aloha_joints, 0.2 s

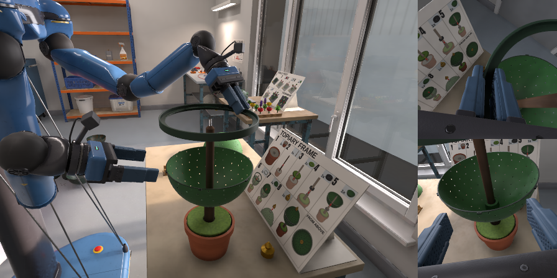R joints 63 -3 141 68 -97 138, 398 -392 328, 91 24 -34, 26 -97 0, 94. L joints -37 64 61 16 -83 161, 660 -292 419, 35 -61 -71, -87 -50 0, 13. Torso joints 593. Base. Camera 426 -894 595, 21 90 -39, 97 -23 1
[-0.638, 1.110, 1.063, 0.285, -1.440, 2.805, 0.14, 1.108, -0.051, 2.462, 1.191, -1.701, 2.416, 1.00, 0.593, 0.000, 0.000, 0.000]

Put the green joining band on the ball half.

[-0.638, 1.043, 1.064, 0.290, -1.375, 2.787, 0.00, 1.109, -0.051, 2.462, 1.193, -1.702, 2.414, 1.00, 0.593, 0.000, 0.000, 0.000]
